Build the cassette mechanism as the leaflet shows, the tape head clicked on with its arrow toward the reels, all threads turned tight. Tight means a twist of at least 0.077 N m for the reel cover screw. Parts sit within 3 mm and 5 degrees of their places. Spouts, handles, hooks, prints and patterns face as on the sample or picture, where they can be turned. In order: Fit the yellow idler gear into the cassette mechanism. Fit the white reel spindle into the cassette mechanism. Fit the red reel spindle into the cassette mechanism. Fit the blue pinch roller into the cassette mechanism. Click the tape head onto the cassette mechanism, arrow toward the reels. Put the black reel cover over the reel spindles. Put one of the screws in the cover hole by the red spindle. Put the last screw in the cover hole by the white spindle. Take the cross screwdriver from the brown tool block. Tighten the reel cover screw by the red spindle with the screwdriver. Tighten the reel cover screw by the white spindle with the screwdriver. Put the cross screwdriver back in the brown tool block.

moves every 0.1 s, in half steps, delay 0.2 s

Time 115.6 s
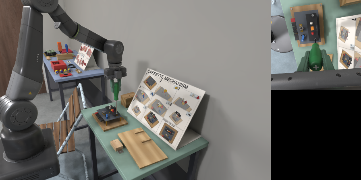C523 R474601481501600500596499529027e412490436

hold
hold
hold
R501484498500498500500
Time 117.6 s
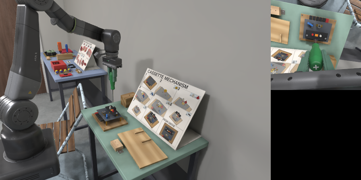C523 R468589491499600501415498553027e408489436

R489504511501386498500
R491504512500386500500
R490506513500386500500
R490508513500388500500
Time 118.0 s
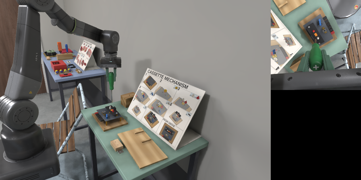C523 R466591494498600500404499472027e408489438

R491506512501388498500
R491506512501386498500
R490506513500386500500
R490508513500388500500
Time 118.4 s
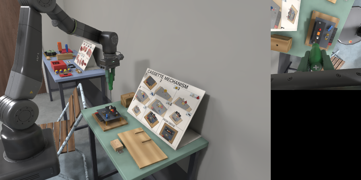C523 R465593497500600499457499410027e408490440

R491510512500388500500
R491510512500390500500
R491512512502396501500
R493512508502420501500
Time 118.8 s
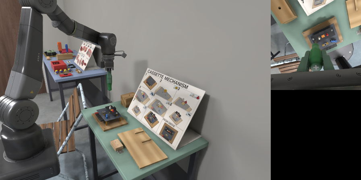C523 R463595501500600498538498408027e408491442

R494512504500448500500
R497508501500474500500
hold
hold
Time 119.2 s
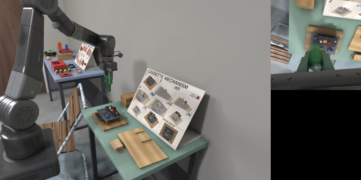C523 R462598502501600499573499432027e408491444

hold
R499500497
R499504497500498500500
R499510497
R499514497500508500500
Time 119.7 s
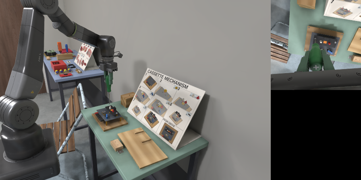C523 R462598502501600499573499432027e408492444

R499510497500548500500
R499504497501588498500
R499502497500608500500
R499502497500614500500
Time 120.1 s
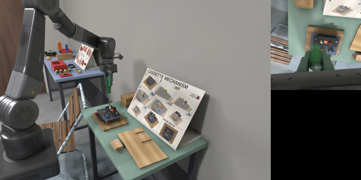C523 R462600502500600499556499417027e409492445

R499504497500616500500
R499504497500614500500
R499504497500614500500
R499504497500614500500
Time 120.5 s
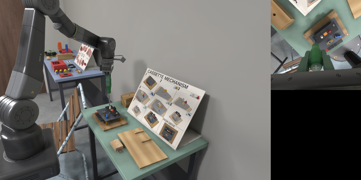C523 R462600502500600499476499403027e409492445

R499504497500614500500
R499504497500614500500
R498504499499614502500
R498504499499614502500
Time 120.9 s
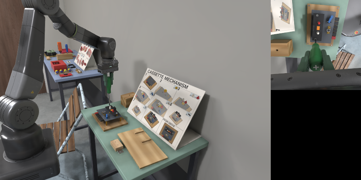C523 R462600502499600500412499453027e409492445

R498504499500614500500
R498504499500614500500
R499504497502616501500
R501504498502616501500
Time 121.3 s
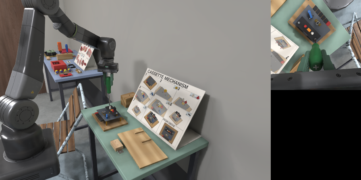C523 R461600502500600501406499534027e409492444

R500504500502614501500
R500504500500614500500
R500504500500614500500
R501504498502614501500
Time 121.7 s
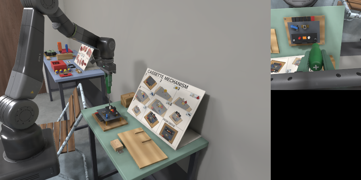C523 R462600502500600502464499593027e408492444

R501504498502614501500
R500504500500614500500
R500504500500614500500
R501504498500614500500
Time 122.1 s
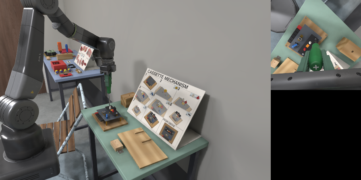C523 R462600502501600501545499589027e408492444

R501504498501614498500
R499504497501614498500
R501504498501614498500
R501504498500608500500
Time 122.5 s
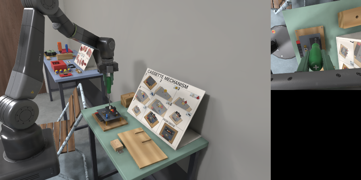C523 R462600502501600500597499525027e408492445

R501504498500568500500
R499504497500526500500
hold
hold
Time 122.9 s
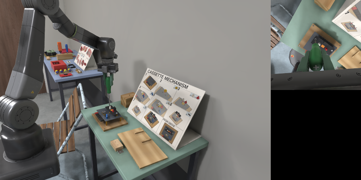C523 R462600502501600499594499465027e408492445

hold
R501494498
R501486498500492500500
R499486497501452498500
R499494497501410498500
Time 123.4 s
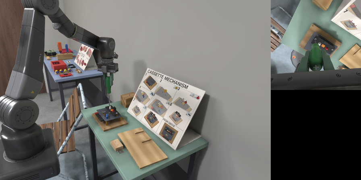C523 R462599502501600499594499466027e408492445

R499498497500390500500
R498498499500386500500
R498498499500386500500
R499498497500386500500
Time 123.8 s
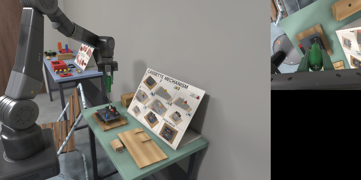C523 R462599502502600500592498539027e408491444

R499498497500386500500
R499498497500384500500
R499498497500384500500
R499498497500386500500
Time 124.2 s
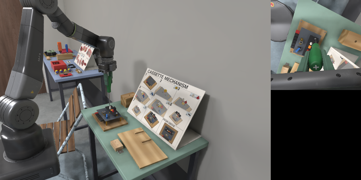C523 R462599502501600501530498595027e408491443

R499498497500386500500
R499498497500386500500
R499498497500386500500
R499498497501384498500
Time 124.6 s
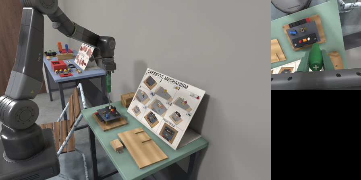C523 R462599502499600502448498586027e408491444

R499500497501384498500
R499498497500386500500
R499498497500386500500
R499498497500384500500
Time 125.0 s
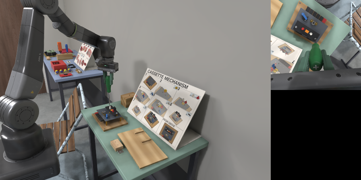C523 R462599502499600501401498517027e408492444

R499498497501384498500
R499498497501386498500
R500498496500386500500
R499500497500394500500
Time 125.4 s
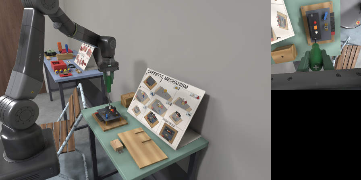C523 R462599502499600500423499436027e408492444

R501508498501432498500
R499514497501482498500
R499510497500544500500
R499504497500592500500
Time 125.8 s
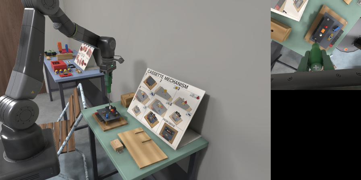C523 R462600502499600499463499407027e409492445

R499504497499612502500
R499504497499616502500
R498504499500616500500
R498504499500616500500
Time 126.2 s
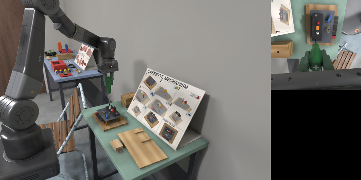C523 R462600502499600500410499457027e409492445

R498504499500616500500
R499504497502618501500
R499504497502618501500
R500504500502618501500
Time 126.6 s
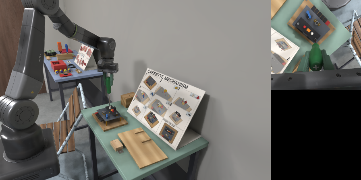C523 R461600502500600501408499540027e409492444

R500504500499616502500
R500504500502616501500
R499504497502618501500
R500504500502618501500
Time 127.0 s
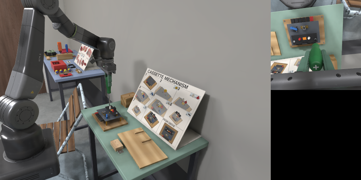C523 R462600502500600501470499595027e408492444

R500504500500616500500
R500504500500616500500
R501504498502618501500
R501504498502618501500
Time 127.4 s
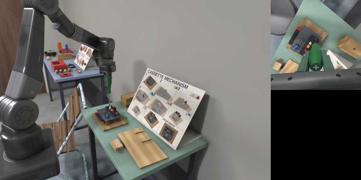C523 R462600502501600501553499585027e408492445

R501504498500616500500
R501504498500616500500
R499504497501618498500
R499504497501610498500
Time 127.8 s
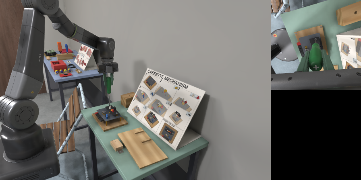C523 R462600502501600500599499516027e408492445

R501504498500568500500
R501504498500526500500
hold
hold
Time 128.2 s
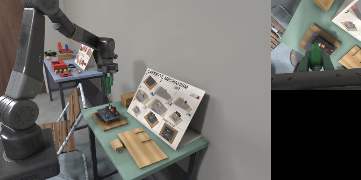C523 R462600502501600499594499465027e408492445

R501494498
R501486498500494500500
R501486498500454500500
R499494497500410500500
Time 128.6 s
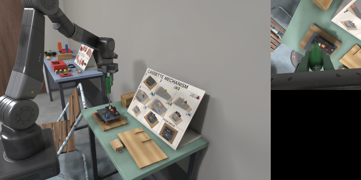C523 R462599502501600499594499466027e408492445

R499498497500390500500
R499498497500386500500
R499498497500386500500
R498498499500386500500
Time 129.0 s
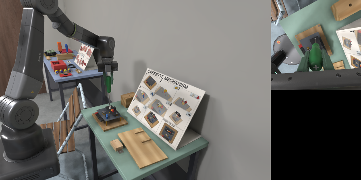C523 R462599502501600500592499539027e408491444

R498498499500386500500
R499498497500384500500
R499498497500384500500
R499498497500386500500
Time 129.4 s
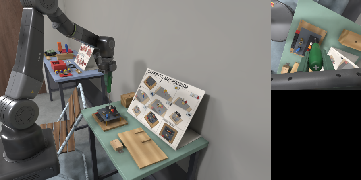C523 R462599502501600501530499595027e408491444

R499498497500386500500
R499500497500386500500
R499500497500386500500
R499498497500384500500
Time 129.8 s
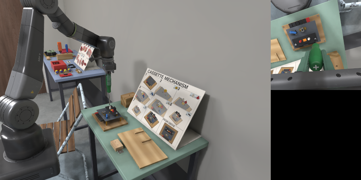C523 R462599502500600501448499586027e408491444

R499498497500384500500
R499498497500386500500
R500498496500386500500
R500498496501384498500
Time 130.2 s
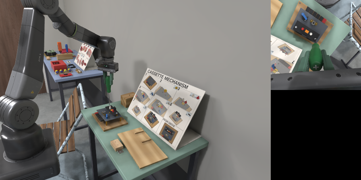C523 R462599502499600501401499517027e408492444

R499498497501384498500
R499498497500386500500
R499498497500386500500
R499500497500394500500
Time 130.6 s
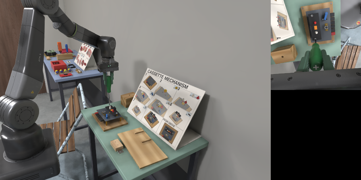C523 R462599502499600500423499436027e409492444

R499508497500432500500
R499514497500482500500
R499510497500544500500
R499504497500592500500
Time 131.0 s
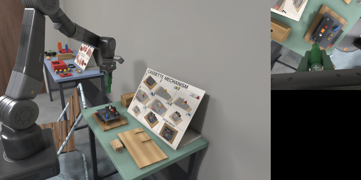C523 R462600502499600499462499407027e409492445

R499504497500612500500
R499504497500616500500
R498504499499616502500
R498504499499616502500
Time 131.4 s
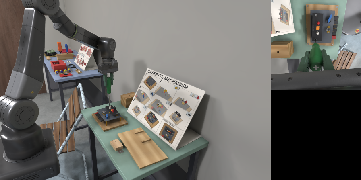C523 R462600502499600500410500457027e409492445

R498504499502618501500
R499504497502618501500
R500504500502616501500
R500504500502616501500
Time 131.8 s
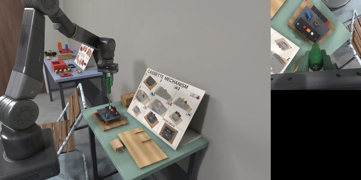C523 R461601502500600501409499540027e409492445

R500504500502616501500
R500504500502618501500
R500504500502618501500
R500504500500616500500
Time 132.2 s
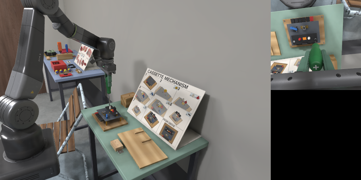C523 R462601502500600501470499596027e408492444

R501504498502616501500
R501504498502618501500
R501504498500618500500
R500504500500616500500
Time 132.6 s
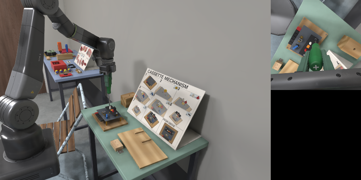C523 R462601502501600501553499585027e408492444

R501504498500616500500
R501504498501618498500
R501504498500618500500
R501504498500608500500
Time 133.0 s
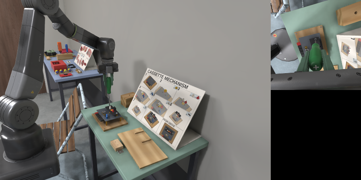C523 R462601502501600500599499516027e408492445

R501504498500570500500
hold
hold
hold
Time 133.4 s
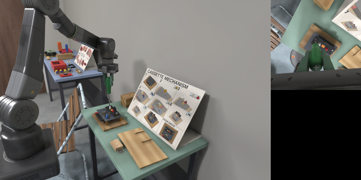C523 R462601502501600499594499465027e409492445

R499494497
R499486497501494498500
R499486497501454498500
R499494497500410500500
R501500498500390500500
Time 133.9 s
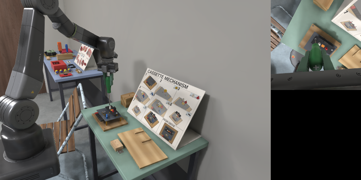C523 R462599502502600500598498478027e408491444

R501500498500386500500
R499498497500386500500
R498496499500386500500
R498498499500386500500
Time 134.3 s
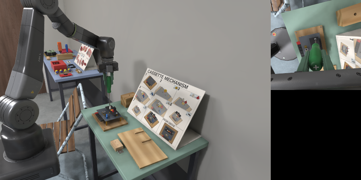C523 R462599502501600501582499558027e408491444

R499498497500384500500
R499498497500384500500
R499498497500386500500
R499498497500386500500
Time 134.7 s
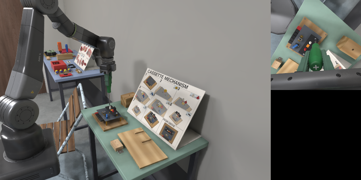C523 R462599502500600501509499600027e408491444

R499498497500386500500
R499498497501386498500
R499498497501384498500
R497498497500384500500
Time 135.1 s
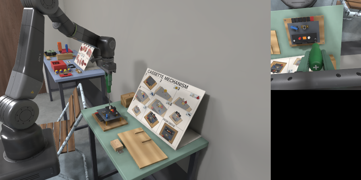C523 R462599502499600501431499573027e408491444

R499498497500386500500
R499500497500386500500
R500500496501384498500
R499498497501384498500
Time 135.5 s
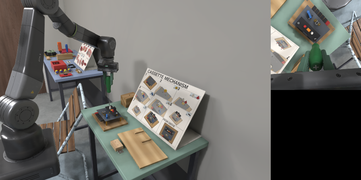C523 R462599502499600501400499496027e409492444

R499498497500386500500
R501498498500386500500
R501500498500394500500
R499506497501432498500
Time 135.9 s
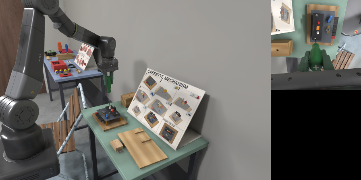C523 R462599502499600500438499422027e409492445

R499514497501482498500
R499510497500544500500
R499504497500590500500
R499504497500612500500
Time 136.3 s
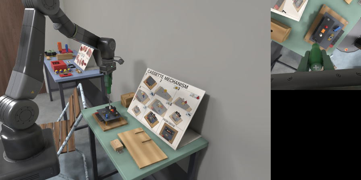C523 R462601502499600500451499413027e409492445

R499504497500616500500
R499504497501616503500
R499504497502616501500
R498504499500618500500
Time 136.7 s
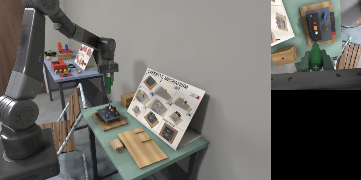C523 R462601502499600501403499477027e409492445

R498504499500618500500
R500504500502616501500
R500504500502616501500
R500504500502616501500
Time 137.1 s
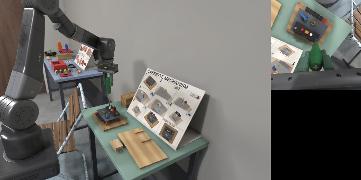C523 R461601502500600501419499558027e409492445

R500504500502616501500
R500504500502616501500
R500504500502618501500
R500504500500618500500
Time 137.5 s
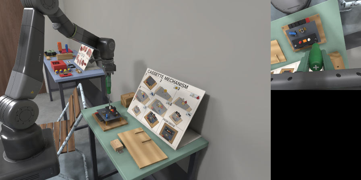C523 R462601502500600501490499600027e408492445

R501504498500616500500
R501504498503616499500
R501504498503616499500
R501504498500616500500
